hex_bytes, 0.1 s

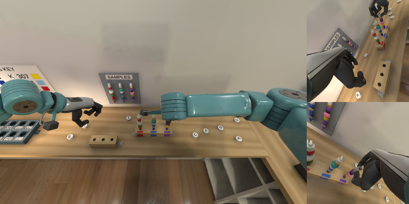R 69 426 319, 0 100 1, 29 -1 96, 4, tips 16 33 106, 18 59 107, 7 45 63. L -249 395 294, 0 100 0, -58 0 -82, 15, tips 17 -26 107, 17 -68 108, 6 -44 74. Base. Head 0 45. Camera 547, 0 71 71, 100 0 0

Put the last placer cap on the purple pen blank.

7FA8017978018007E3EBE7FF7F38067FE814801800800800800800800800800800D8D800800800800800800800800800800800800800800
